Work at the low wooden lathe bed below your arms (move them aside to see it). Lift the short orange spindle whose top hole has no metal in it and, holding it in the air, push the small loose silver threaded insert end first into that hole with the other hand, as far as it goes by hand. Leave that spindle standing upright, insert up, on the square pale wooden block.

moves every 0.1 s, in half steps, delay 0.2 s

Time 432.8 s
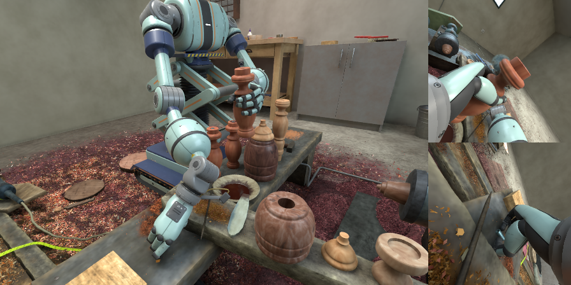C522 R467611348456588518463501407010t517529607i518564607m507543574r490540566e461534432 L514528396428518433432497573009t517465625i521439625m505444620r485425623e555529525

R500494503i501490496m500500497r500500497
Rt500500501i498508504m500500503r500500503
R503494500t500499502i498509504
R504496499i498510503m500500502r500500503
R504496499t500499501m500500501
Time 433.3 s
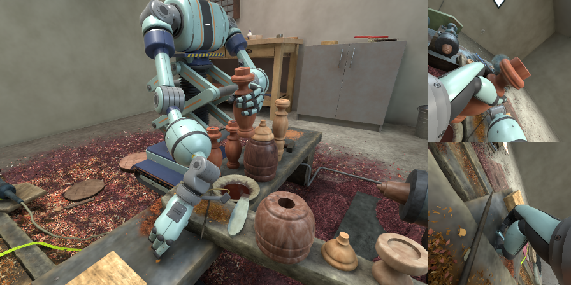C522 R467611348456588518463500407003t518532605i519557606m507543571r490540563e461534432 L514528396428518433432497573009t517465625i521439625m505444620r485425623e555529525

R501496502
hold
Ri499501501
Ri499500501
hold
R498498504t500501500i500499500
Rt500504500i501495500
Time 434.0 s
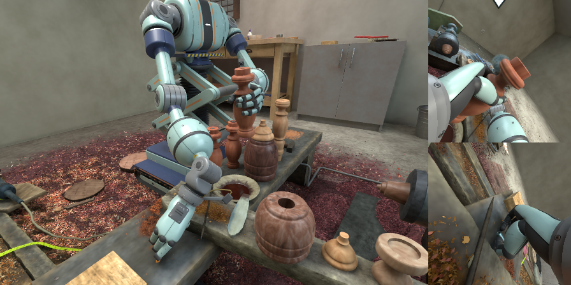C522 R468611347456588518463500407008t518531607i517565608m507543574r490540566e463532430 L514528396428518433432497573009t517465625i521439625m505444620r485425623e555529525

Ri501494500
hold
Ri501495500
Rt500498499i500498499
Rt500501498i500497498m500500498r500500498
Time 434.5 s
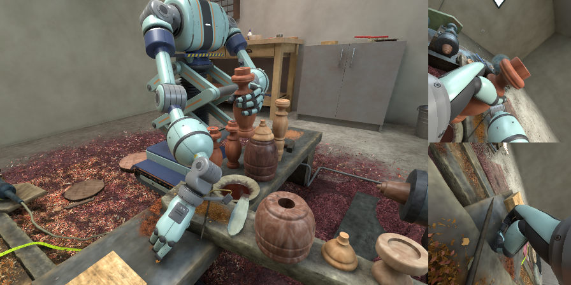C522 R468611347456588517463500407003t518534607i518560608m507543574r490540566e463532430 L514528396428518433432497573009t517465625i521439625m505444620r485425623e555529525

Rt501505496i501495497m500500497r500500497
Rm500500497r500500497
R497494505t501504498i501496499m500500497r500500497
R498490504t500503499i500497500m500500497r500500497
R497486503t500502499i500498500m500500497r500500497
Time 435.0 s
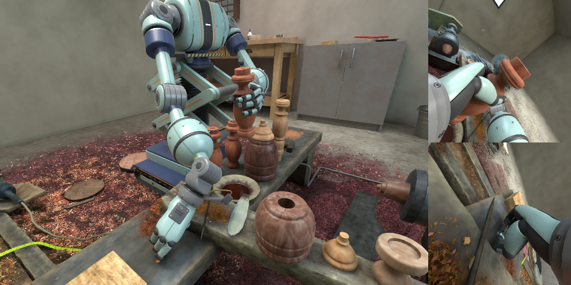C522 R468611347456588518463500407002t518534605i519558607m507543572r490540563e463532430 L514528396428518433432497573009t517465625i521439625m505444620r485425623e555529525

R497482503t500502499m500500497r500501497
R495478504m500500497
R495474504t500503499i500497499m500501498r500501499
R493466504
R488458505
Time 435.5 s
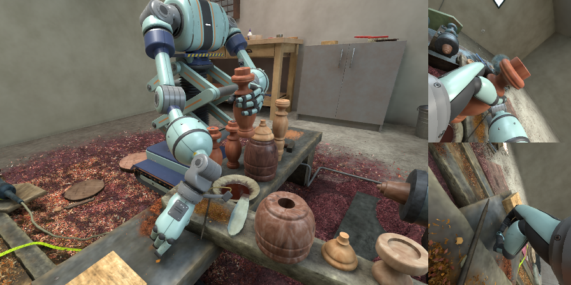C522 R468608347456588518463500407002t518534606i519558608m507543567r490541559e462533431 L514528396428518433432497573009t517465625i521439625m505444620r485425623e555529525

R487454506
R488458505
R491468505
R493478504
hold
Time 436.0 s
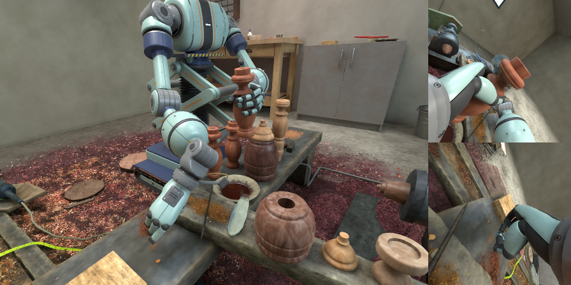C522 R466599348457588518463500407002t518534606i518558608m507544566r490541558e456537435 L514528396428518433432497573009t517465625i521439625m505444620r485425623e555529525

R497494503
hold
hold
R497488503500500497500
R497474503499498493500
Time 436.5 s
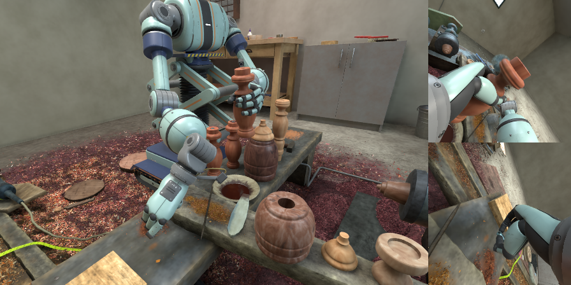C522 R465596348456588518463500407002t518534606i518558608m507544566r490541558e455537436 L514528396428518433432497573009t517465625i521439625m505444620r485425623e555529525

R494456505499494487500
R494442508499492480500
R498434513499492474500i501496498
R503434516501490470500t501504499m500500499
R509434519501488467500t501505498i501495497m500500498r500501499
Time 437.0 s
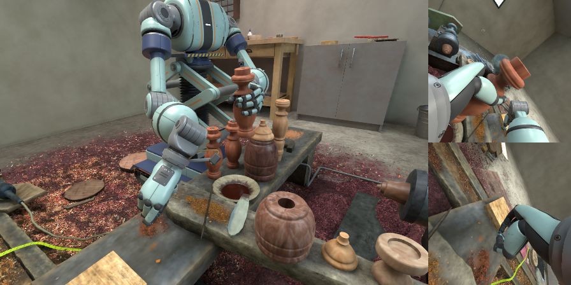C522 R465586349466593515467504406002t518534606i518558608m507544566r490541558e450540439 L514528396428518433432497573009t517465625i521439625m505444620r485425623e555529525

R510436518500488466500t501506497m500501498r500501498
R513436518500488463500t501507497i501494497m500501498
R513438518500488463500i501493497
R511438519500488466500r500501499
R511438519500488466500
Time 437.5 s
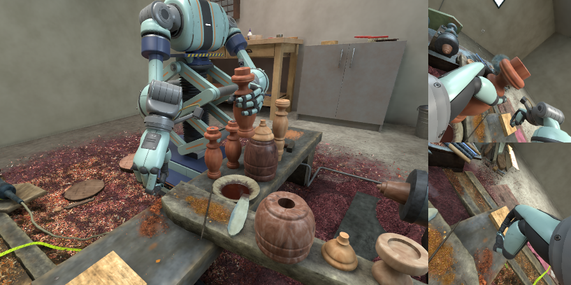C522 R469569354496599513481512403002t518534606i518558608m507545563r490542557e445543444 L514528396428518433432497573009t517465625i521439625m505444620r485425623e555529525

R511440519500486463500
R513440518500486463500
R512440516500488463500t500506497i501495497
R513440518501488465500
R513440518501488465500t500503498i500497498
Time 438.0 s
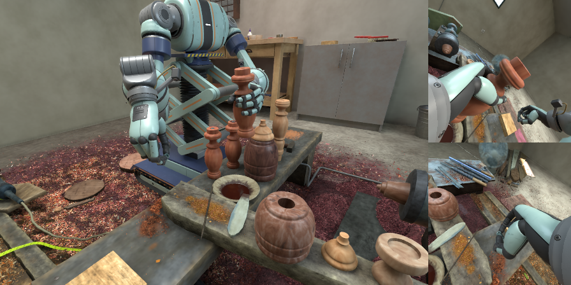C522 R474553358526595514497515401002t518534607i518557608m507545563r490543556e445544446 L514528396428518433432497573009t517465625i521439625m505444620r485425623e555529525

R513440518500488463500m500499501r500499501
R514440519500486463500m500499502r500499502
R517440522500486466500
R526438527500488466500m500500502e516496491
R536434535498490467500e490500498
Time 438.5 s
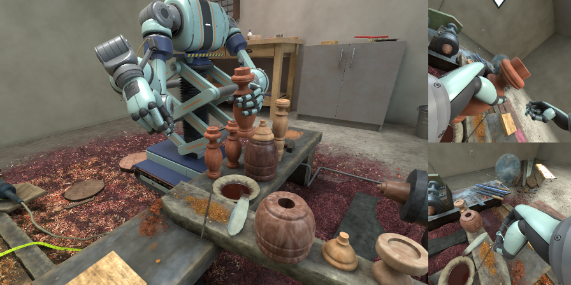C522 R479537363554582519514513402002t518534606i518557608m507544564r490542557e449543444 L514528396428518433432497573009t517465625i521439625m505444620r485425623e555529525

R545430543499490469500i501497498e470502502
R552428548501488470500t501505498i501496498e463502503
R557426551499488469500m500500498r500500499e484500503
R557428551499490469500t501506498i501495498e522502504
R557430551501490470500t501507497i501494497m500501498
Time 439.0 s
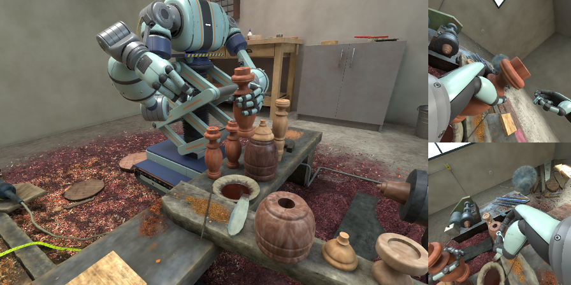C522 R492518374573563525527507404002t518534606i519558608m507544566r490542558e445543444 L514528396428518433432497573009t517465625i521439625m505444620r485425623e555529525

R557434551501490470500t500506497r500501499e539502506
R555446551499490474500t500503498i500497498e519504510
R552462550500492482500m500500501e503506516
R549480547499496487500m500499501r500499501e494508521
R546492547501498492500t500503499m500499502r500499502e487510525
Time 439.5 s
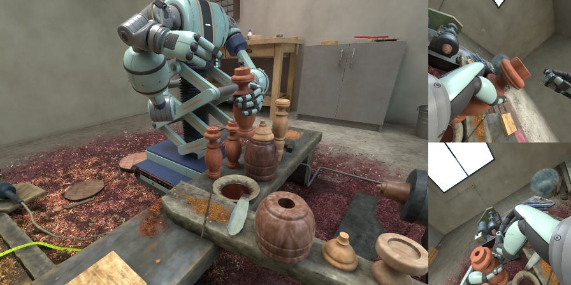C522 R508501388584544532536498407002t518534606i518558608m507545563r490543556e451544447 L514528396428518433432497573009t517465625i521439625m505444620r485425623e555529525

R544500547500498494500e486510523
R540500542500498494500e486508517
R529500530e488504511
R517500520500500497500e490502504
R508498509e497500500
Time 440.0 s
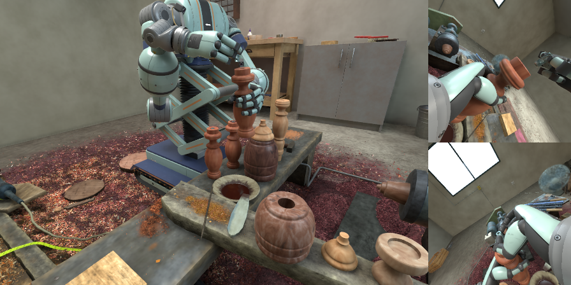C522 R520500400586538534538496408002t518534606i518558608m507544565r490542558e446547453 L514528396428518433432497573009t517465625i521439625m505444620r485425623e555529525

hold
hold
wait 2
R498502501t501504498i501496498
R500506503t501506498i501495498m500500499r500500499
R501510502503498500500
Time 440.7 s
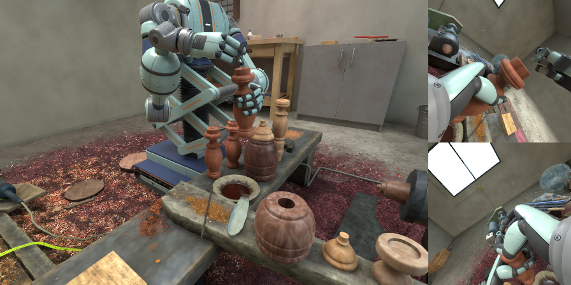C522 R522500401586537534538496408002t518534606i518558608m507544565r490542558e444547454 L514528396428518433432497573009t517465625i521439625m505444620r485425623e555528525

R501514502t500506497m500501498r500501498
R501514502503500500500i501494497
R503512503
R500510503e496502501
R498508501e486500496
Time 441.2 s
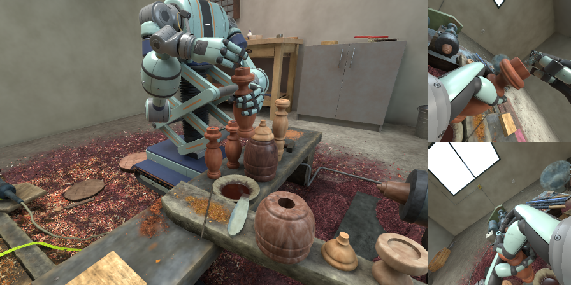C522 R523503401586537535539498408002t518534607i519558608m507545564r490543556e444548456 L514528396428518433432497573009t517465625i521439625m505444620r485425623e555528525

R498510501t500507497m500500499e482498495
R500510503t500508496i501493496e485498498
R500508503t500509495i501492495e492498499
R498506501t501511495i502491495 Lt500477493
Rt500512494i502490495
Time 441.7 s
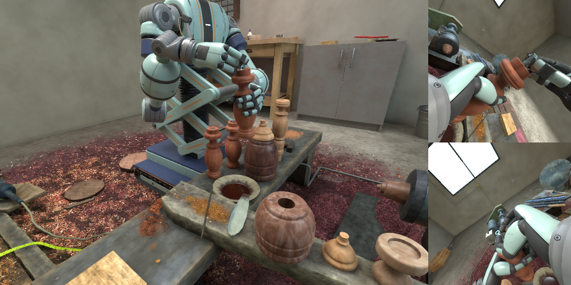C522 R523506402586537535539498408002t518534607i518557608m507545563r490543556e439548457 L515529396428518433432497573009t516465625i521439625m505444620r485425623e555529526

Rt500513493i502489494 Lt498477492
Lt497476492
Lt496476492
Lt495476492
R498502501
R497502500
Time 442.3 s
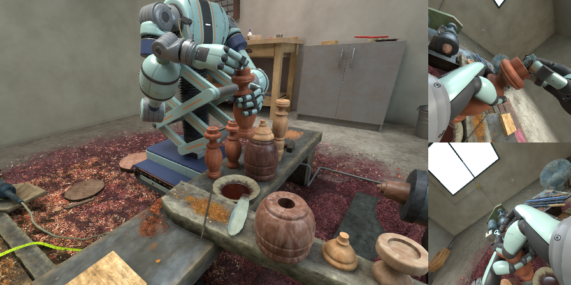C522 R523507402586537535539498408002t519534607i518557607m507545563r490543556e438548457 L514528396428517433432497573009t516465625i521439625m505444620r485424623e555529526

R497504500
R496504498
R497502500
hold
hold
Rt500507496i501494497
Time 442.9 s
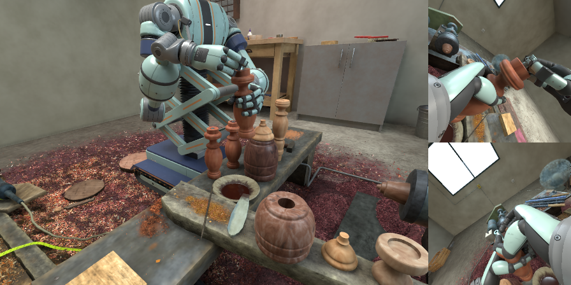C522 R523507402586537535539498408002t519534607i518557607m507545563r490543556e438548457 L514529396428518433432497573009t514466625i521439625m505444619r485424623e555529525

Rt500499500i500499500
Ri500501500
hold
Rt500499500i500502500 L500498503500500497500
Rt500498500i500502500
Rt500494500i499505500m500500501
Rt499491501i499508500m500499505r500498504
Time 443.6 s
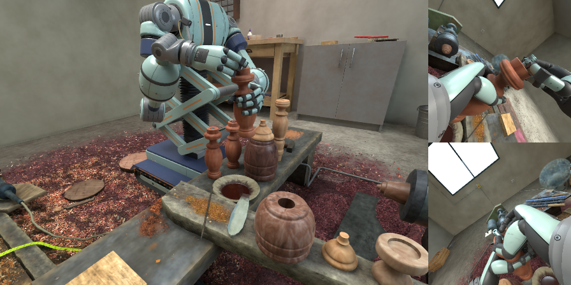C522 R523507402586537535539498408004t519533607i519558607m507545563r490543556e438548458 L514528396428518433432498573009t515466625i521439625m505444619r485424623e555528525

Rt498495501i499507500m500499506r500497506
Rt498499499m500500506r500497507
Rm499500506r500499505
Rm499499505r500500504
R496496501
